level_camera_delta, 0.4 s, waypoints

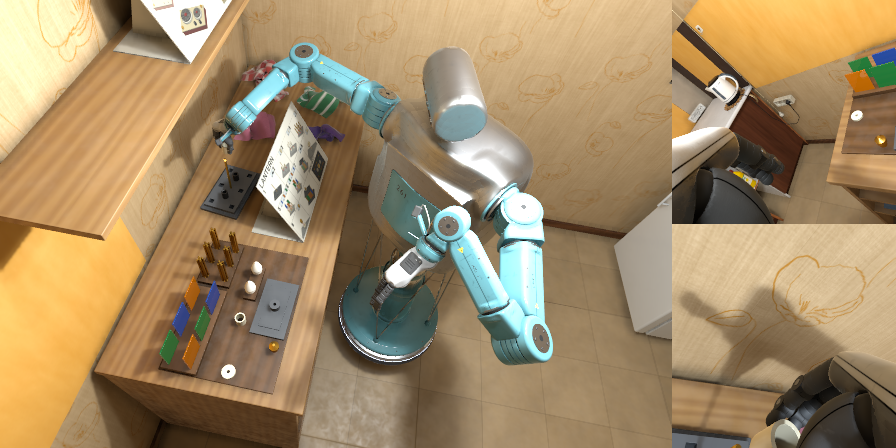R -302 1032 1027, -1 100 0, -66 -1 75, 25, tips 15 26 124, 24 65 126, 6 66 125. L 193 884 444, 0 100 0, 77 0 64, 96, tips 15 12 123, 21 -106 124, 4 -106 125. Base. Camera 1271, 5 82 58, 100 -7 0

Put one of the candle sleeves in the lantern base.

R502564535501532500485t500510498i499496499m500495498 L500500500 B500500500
